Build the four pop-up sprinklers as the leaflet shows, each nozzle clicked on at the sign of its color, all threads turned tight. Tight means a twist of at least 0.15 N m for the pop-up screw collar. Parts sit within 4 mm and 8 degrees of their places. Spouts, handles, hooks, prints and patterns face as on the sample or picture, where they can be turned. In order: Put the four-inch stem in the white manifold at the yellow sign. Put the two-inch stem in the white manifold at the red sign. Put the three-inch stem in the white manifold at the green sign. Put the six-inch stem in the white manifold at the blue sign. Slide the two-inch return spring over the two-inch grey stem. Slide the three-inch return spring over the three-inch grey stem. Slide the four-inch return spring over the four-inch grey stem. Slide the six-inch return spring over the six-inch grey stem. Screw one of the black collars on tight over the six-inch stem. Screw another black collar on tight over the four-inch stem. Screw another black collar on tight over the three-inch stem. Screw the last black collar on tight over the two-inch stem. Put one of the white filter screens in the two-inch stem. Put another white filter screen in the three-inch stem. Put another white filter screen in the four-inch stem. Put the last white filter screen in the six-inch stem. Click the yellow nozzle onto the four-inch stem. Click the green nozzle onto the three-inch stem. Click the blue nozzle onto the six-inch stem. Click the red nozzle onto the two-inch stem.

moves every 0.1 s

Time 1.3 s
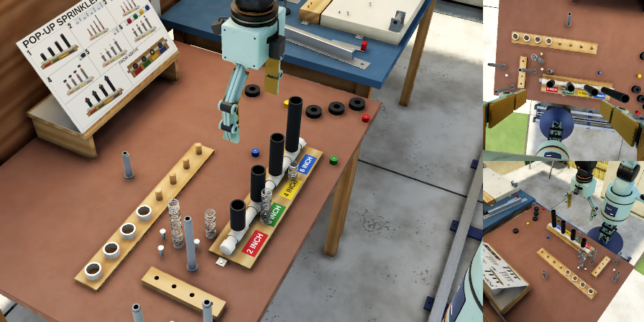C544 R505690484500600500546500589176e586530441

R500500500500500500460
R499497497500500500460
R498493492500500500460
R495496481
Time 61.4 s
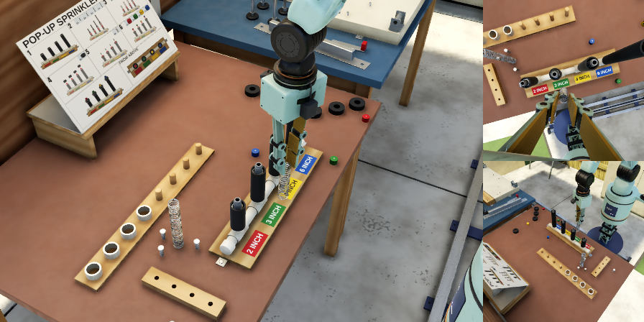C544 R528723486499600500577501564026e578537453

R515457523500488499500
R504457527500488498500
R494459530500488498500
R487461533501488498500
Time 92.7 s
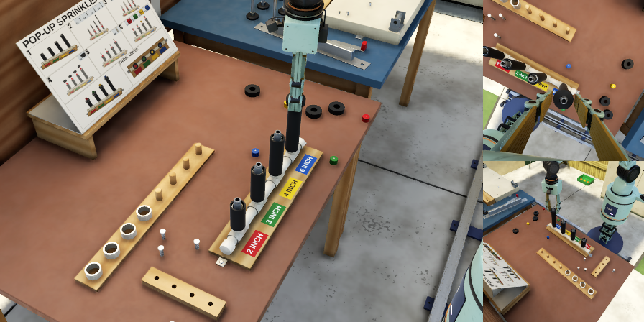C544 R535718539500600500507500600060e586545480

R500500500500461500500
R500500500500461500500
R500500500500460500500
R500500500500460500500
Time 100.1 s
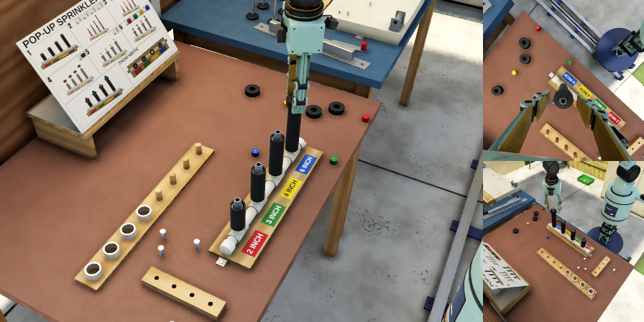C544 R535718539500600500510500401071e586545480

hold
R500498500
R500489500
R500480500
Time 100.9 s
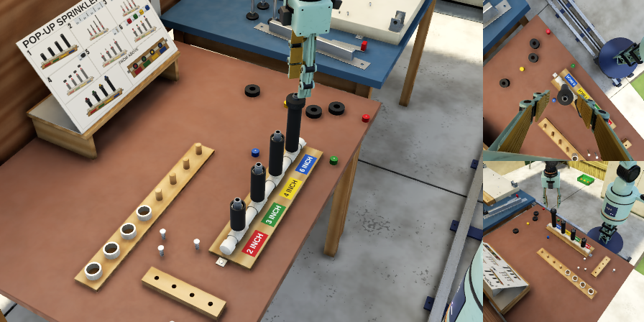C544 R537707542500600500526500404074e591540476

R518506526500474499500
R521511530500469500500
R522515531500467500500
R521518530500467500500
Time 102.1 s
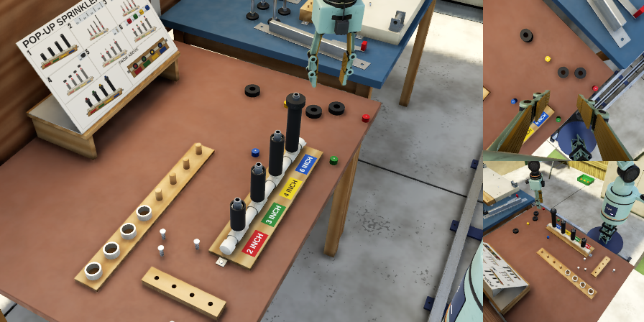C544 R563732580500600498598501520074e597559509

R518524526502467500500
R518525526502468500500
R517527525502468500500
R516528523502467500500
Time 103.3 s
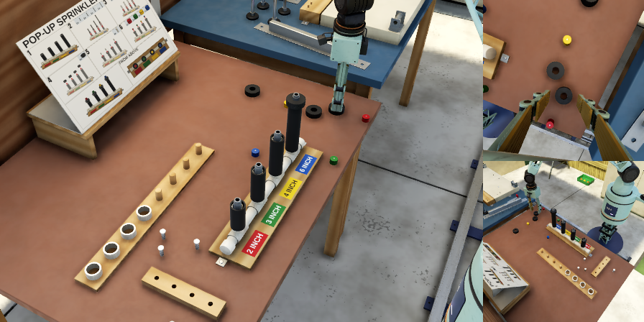C544 R576764599500600500521500598074e600584534

hold
hold
R500508501
R500516501
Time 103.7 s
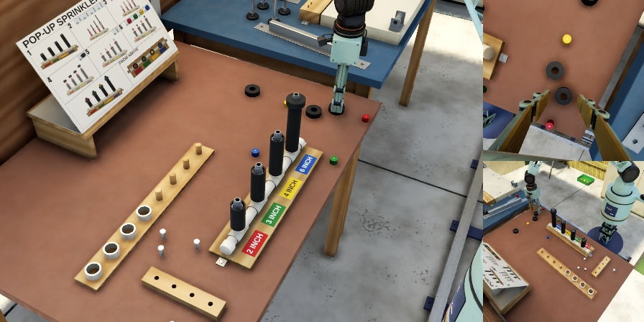C544 R576766599500600500521500598074e600585534

R500518500
R500513499
R500506500
hold
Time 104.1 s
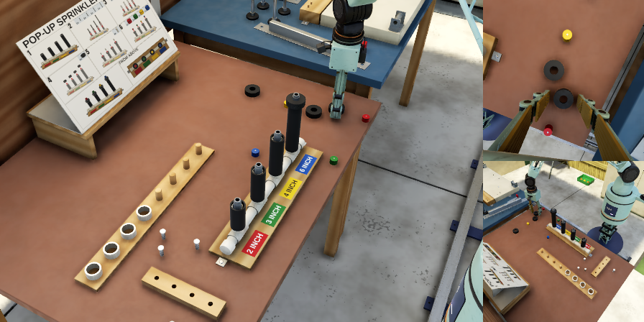C544 R576771599500600500521500598074e599589537

hold
R500500500500500500471
hold
hold
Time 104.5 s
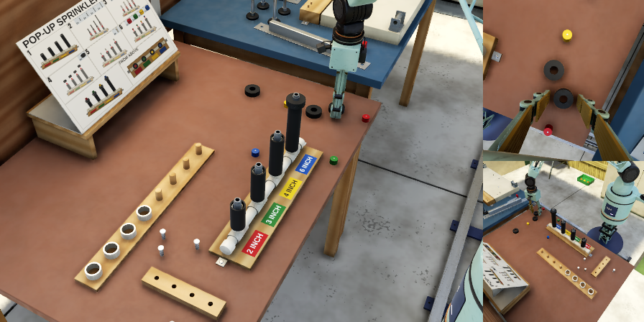C544 R576771599500600500521500598068e599589537

hold
hold
hold
hold
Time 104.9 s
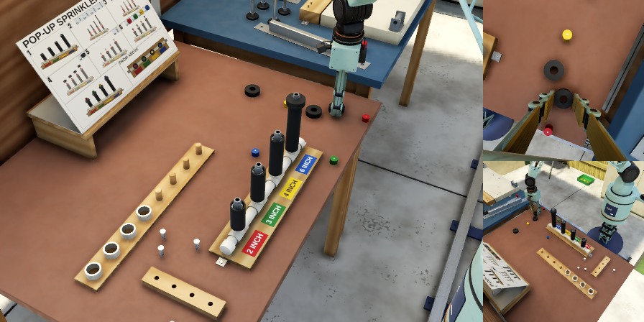C544 R576771599500600500521500598049e599589537

R500500500500500500494
hold
hold
hold
hold
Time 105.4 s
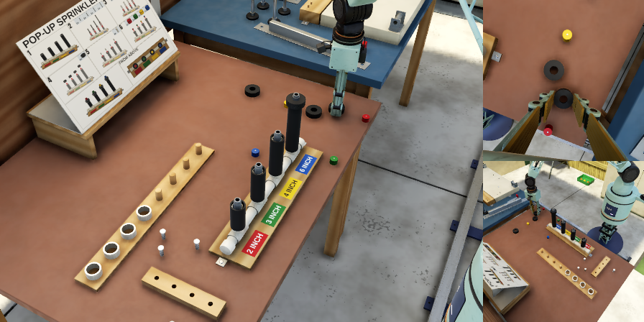C544 R576771599500600500521500598048e599589537

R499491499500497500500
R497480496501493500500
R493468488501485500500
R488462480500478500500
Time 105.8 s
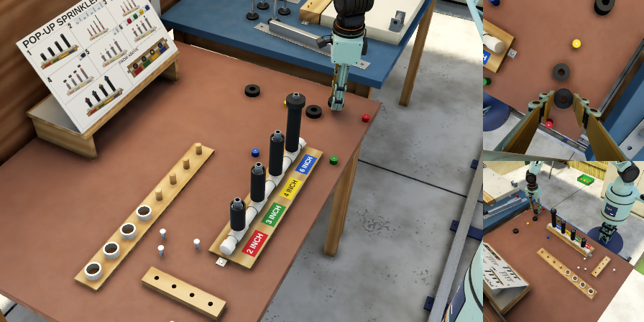C544 R573761596499600502504498600048e599582532

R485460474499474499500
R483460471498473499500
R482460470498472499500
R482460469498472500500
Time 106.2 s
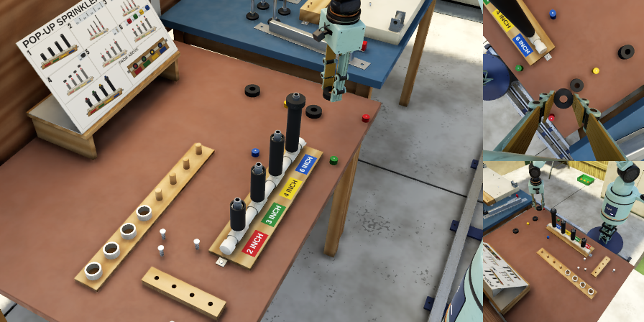C544 R566743583500600502463498593048e597567517

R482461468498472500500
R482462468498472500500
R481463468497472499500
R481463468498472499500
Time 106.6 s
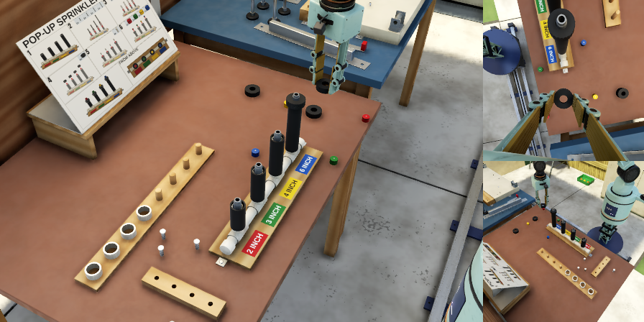C544 R558726569500600502428499569048e596554502

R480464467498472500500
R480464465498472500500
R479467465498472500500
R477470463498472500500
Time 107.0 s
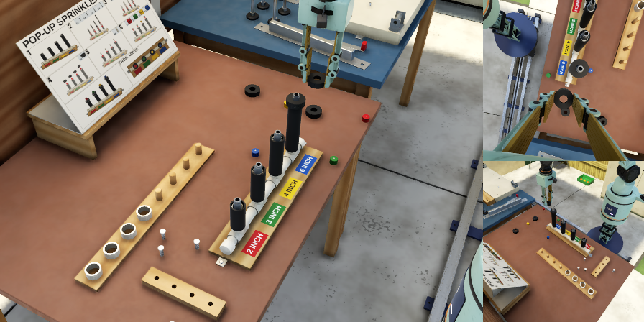C544 R549711554500600502405499532048e596544486

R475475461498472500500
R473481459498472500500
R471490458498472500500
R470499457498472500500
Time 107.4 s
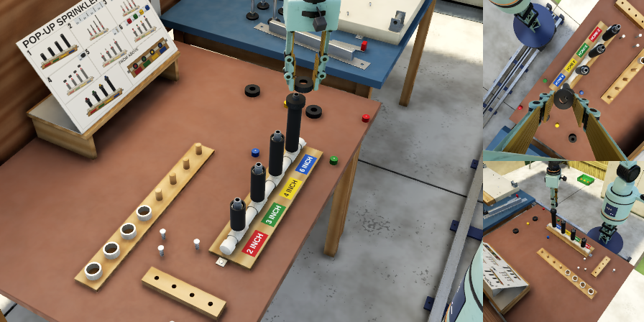C544 R537704535500600502401500490048e593537472

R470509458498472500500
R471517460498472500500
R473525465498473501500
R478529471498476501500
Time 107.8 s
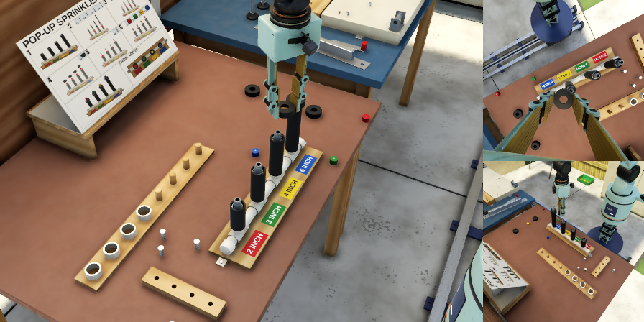C544 R525713519501600501413502450048e584539466

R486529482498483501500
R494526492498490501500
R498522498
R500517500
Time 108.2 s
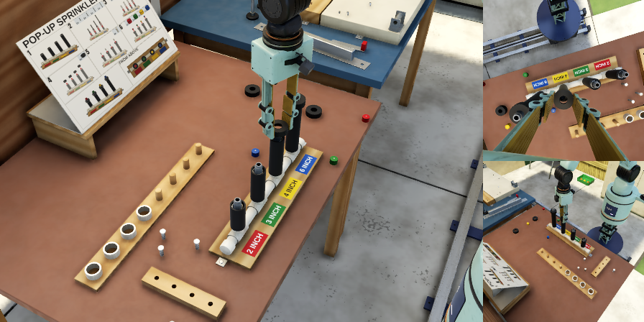C544 R522723516501600499421500439048e576544469

R500509500500500501500
hold
hold
hold
R500500501
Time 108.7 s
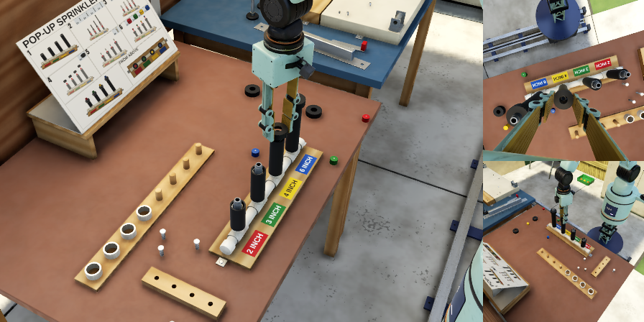C544 R522725515500600499421499439048e575545470

R499500501
R499500501
hold
hold
hold
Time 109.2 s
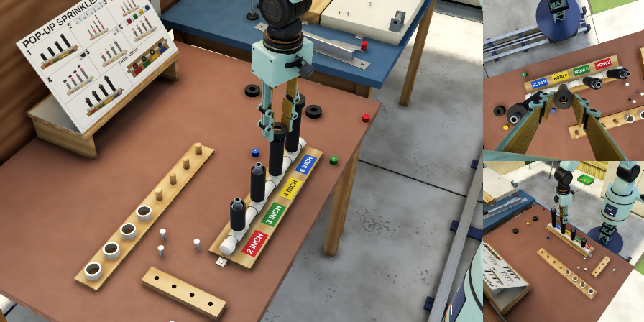C544 R522725516500600499421500439048e575545470

R500502500
R500504500
R500505500
R500505500
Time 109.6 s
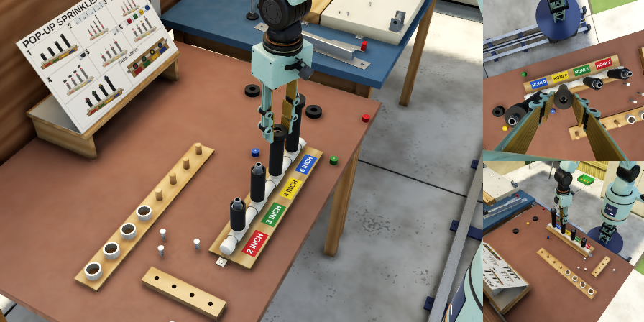C544 R522726516500600499421500439048e574546471

hold
hold
hold
R500500500
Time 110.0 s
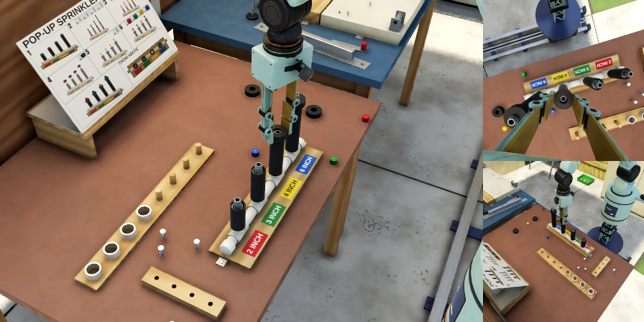C544 R522727516500600499421500439048e574546471

R501502500
R501503500
R500504501
R499503501
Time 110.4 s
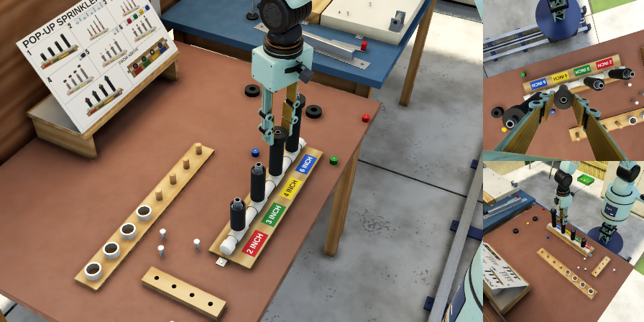C544 R522728516500600499421499439048e574547472

R500504500
R500505500
R500500500
hold
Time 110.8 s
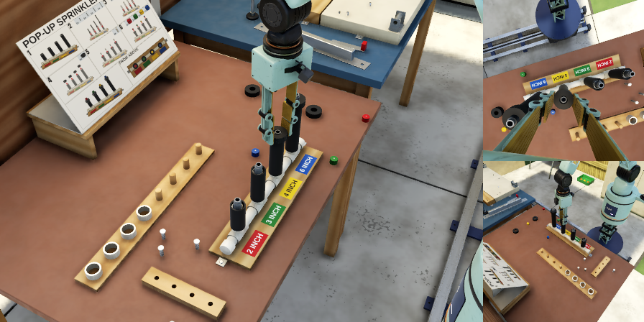C544 R522728516500600499421499439048e574547472

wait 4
R500501500
R500502500
R500503500
R500500500
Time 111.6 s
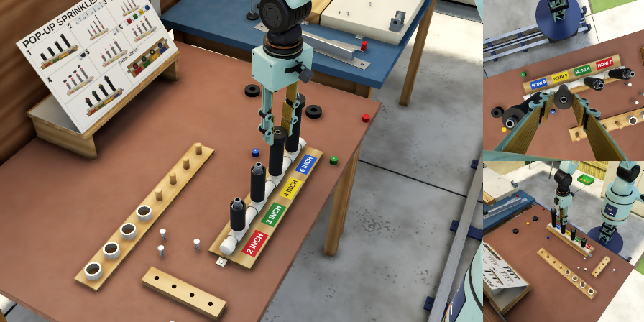C544 R522728516500600499421499439048e573547472

hold
hold
hold
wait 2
R500500500500500500512
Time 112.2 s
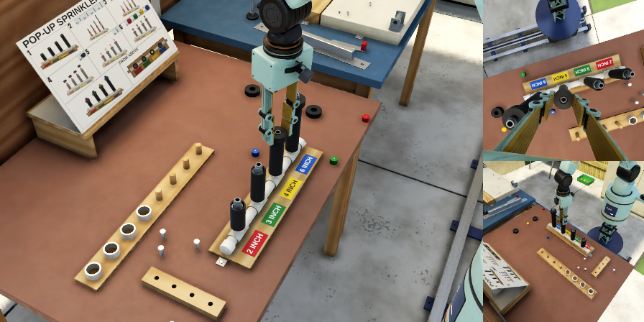C544 R522728516500600499421500439048e574547472

hold
hold
hold
hold
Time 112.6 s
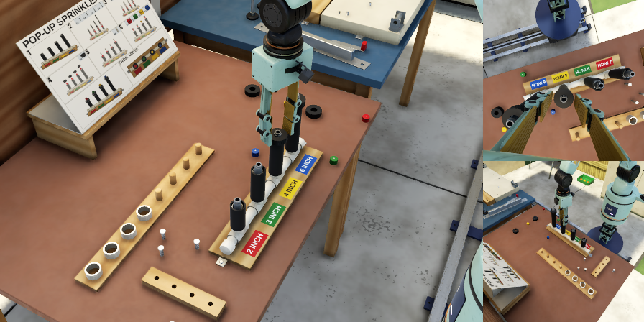C544 R522728516500600499421500439060e574547472

R500501500
R501502499500500500485
hold
hold
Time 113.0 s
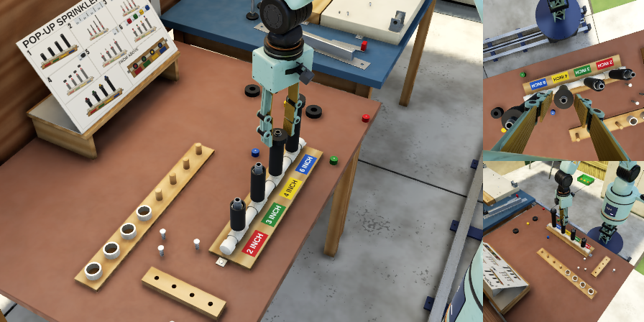C544 R523729516500600499421500439055e573547472

hold
R500500500
hold
R500500500500500500495
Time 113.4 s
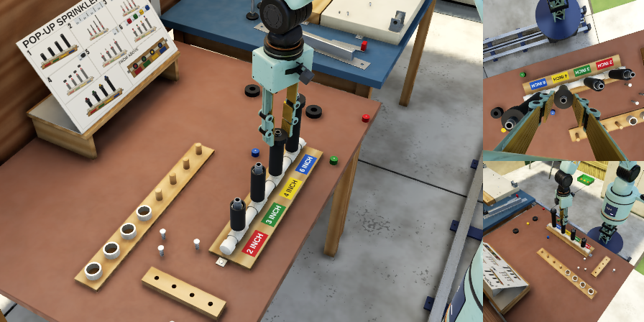C544 R523729516500600499421499439048e573547472

hold
hold
R500500500500516500500
R500501500501533500500
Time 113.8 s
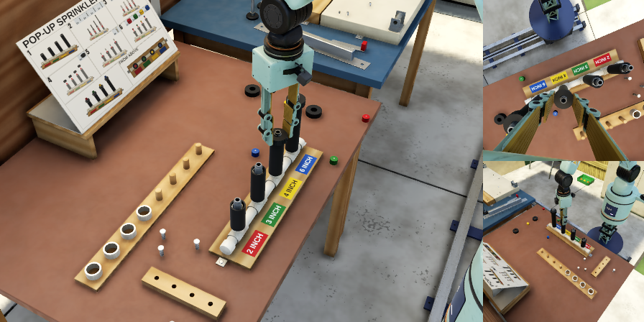C544 R523729516500600500411500454048e573547472

R500501500501539500500
R500501500500539499500
R500501500500539499500
R500501500500540499500
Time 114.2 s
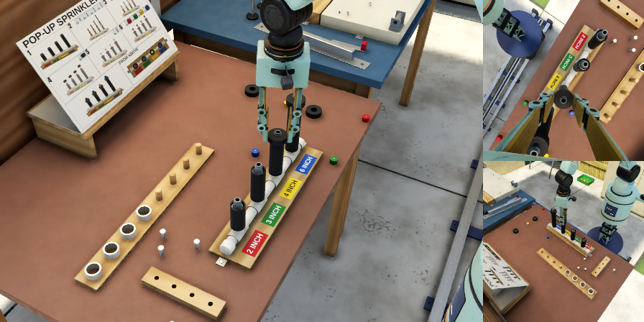C544 R523729516500600500401500513048e573547472

R500501500500540499500
R500501500500539499500
R500501500500540499500
R500501500500540499500
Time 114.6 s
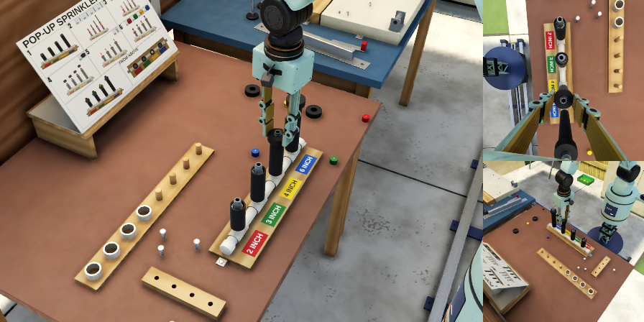C544 R523729516500600500427500568048e573547472

R500501500500540499500
R500501500500539499500
R500501500499539500500
R500501500499540500500
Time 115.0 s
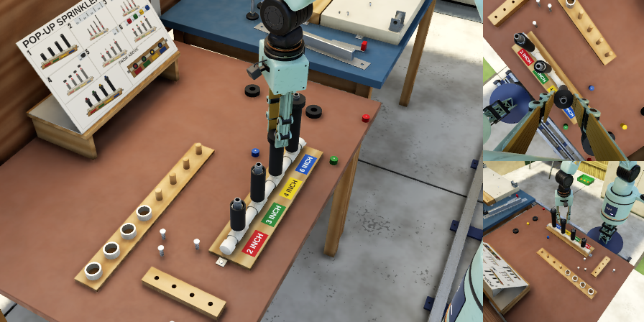C544 R523729516500600500479499598048e573547472

R500501500499540499500
R500501500499540500500
R500501500499540500500
R500501500499540500500
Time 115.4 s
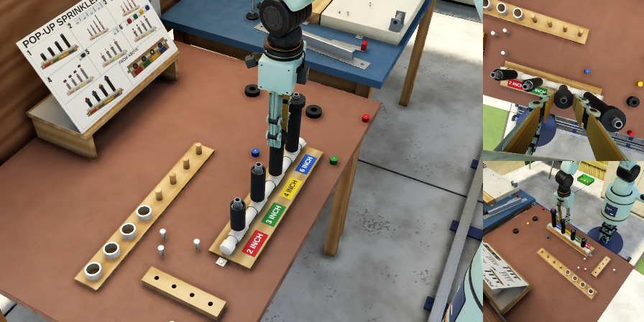C544 R523729515500600501540499592048e573547472

R500501500499539500500
R500501500499539500500
R500501500499540500500
R500501500499540500500
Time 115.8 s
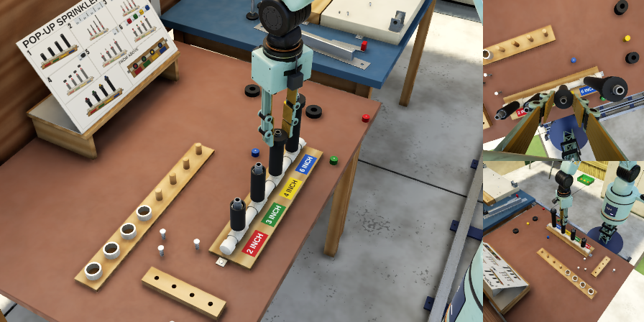C544 R523729515500600500586499552048e573547472

R500501500500540501500
R500501500500540501500
R500501500499539501500
R500501500500539501500
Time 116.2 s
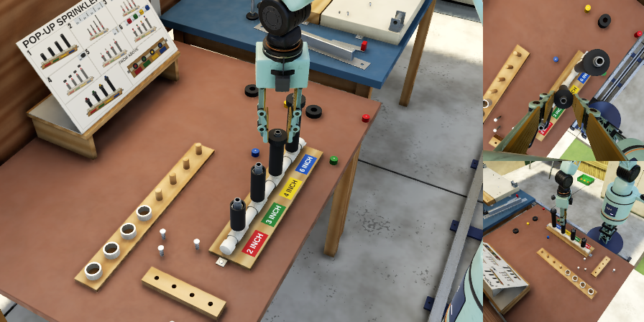C544 R523729515501600500600499493048e573547472

R500501500500540501500
R500501500500540501500
R500501500500540501500
R500501500500540501500
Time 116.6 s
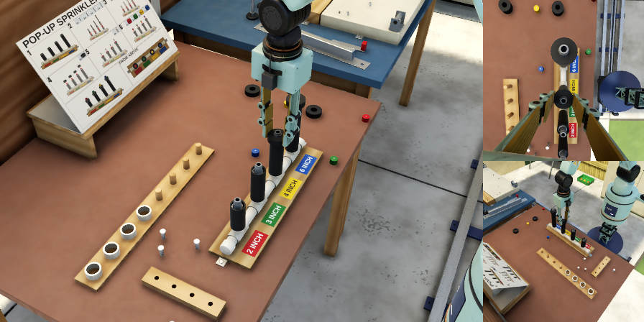C544 R523729516501600500577499436048e573547472

R500501500500539501500
R500501500500539501500
R500501500501540501500
R500501500501540500500
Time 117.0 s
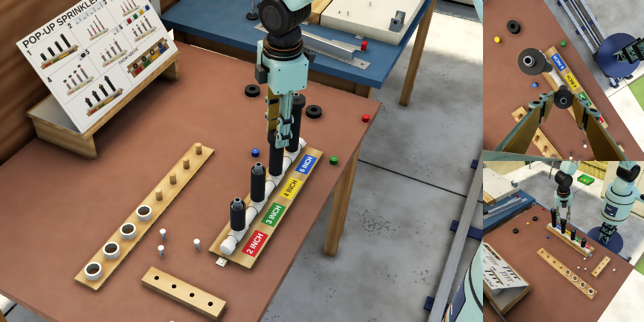C544 R523729516500600499526499403048e573547472

R500501500501540500500
R500501500501540500500
R500501500501539500500
R500501500501536500512
